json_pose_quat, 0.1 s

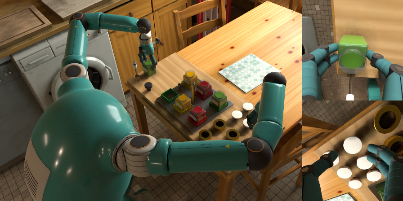R 600 -322 821, 0 0 -100, -87 50 0, 57, tips 0 -38 146, 12 36 146, -12 36 146. L 499 309 814, -1 1 -100, 0 -100 -1, 51, tips 0 35 145, 12 -34 147, -12 -34 147. Base. Camera -91 -668 1747, 35 60 -73, 79 -60 -11
{"right": {"position": [0.600, -0.322, 0.821], "rotation": [0.001, 0.499, -0.866, 0.000], "gripper": 0.057, "thumb": [0.000, -0.038, 0.146], "index": [0.012, 0.036, 0.146], "middle": [-0.012, 0.036, 0.146]}, "left": {"position": [0.499, 0.309, 0.814], "rotation": [0.006, -1.000, 0.001, 0.005], "gripper": 0.051, "thumb": [0.000, 0.035, 0.145], "index": [0.012, -0.034, 0.147], "middle": [-0.012, -0.034, 0.147]}, "base": [0.000, 0.000, 0.000]}

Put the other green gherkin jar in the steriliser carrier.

{"right": {"thumb": [0.000, -0.038, 0.145], "index": [0.012, 0.037, 0.147], "middle": [-0.012, 0.037, 0.147]}, "left": {"position": [0.499, 0.309, 0.810], "rotation": [0.005, -1.000, 0.001, 0.004], "gripper": 0.033, "thumb": [0.000, 0.022, 0.143], "index": [0.012, -0.024, 0.145], "middle": [-0.012, -0.024, 0.145]}}
